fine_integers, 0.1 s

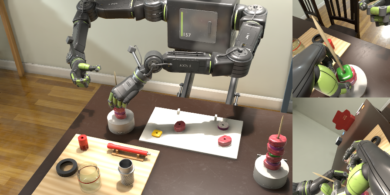R 511 -285 211, 18 98 13, 98 -17 -6, 34, tips 16 13 109, 15 81 110, 7 43 74, -10 40 66, -21 39 60. L 527 -180 118, -19 -32 -93, -86 51 0, 28, tips 15 -17 124, 15 -77 126, 7 -44 68, -10 -42 60, -22 -41 55. Base. Camera 1466 360 917, -74 -34 -59, -38 92 -5
51105,-28531,21139,-12553,-9850,-13638,3375,1571,1326,10895,1539,8057,11034,666,4346,7427,-954,4010,6570,-2147,3871,5956,52676,-17973,11837,13853,-24360,2707,2815,1455,-1720,12440,1454,-7702,12551,682,-4368,6798,-978,-4202,5975,-2230,-4091,5463,0,0,0

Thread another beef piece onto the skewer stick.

51107,-28520,21144,-12557,-9855,-13638,3368,1573,1381,10958,1587,8029,11025,668,4352,7357,-965,4033,6508,-2105,3878,5897,52676,-17942,11878,13850,-24360,2711,2945,1463,-1571,12439,1463,-7702,12554,582,-4368,7298,-978,-4202,6175,-2122,-3897,5744,-5,9,2
